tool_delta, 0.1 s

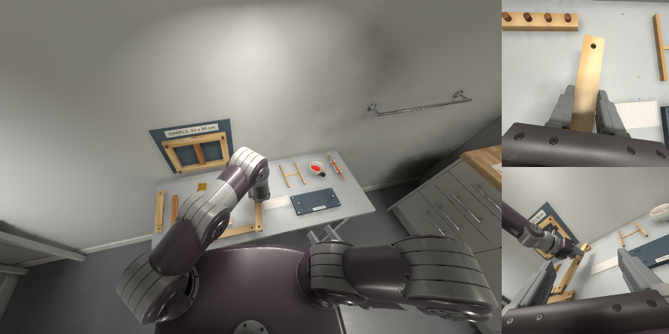R 267 732 226, -43 7 90, 84 41 36, 94. L 33 847 467, -2 86 51, 100 1 2, 33. Base. Camera 938, 0 80 60, 100 0 0

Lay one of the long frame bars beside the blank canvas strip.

R500500500500500500500 L487500518506504491490 B500500500
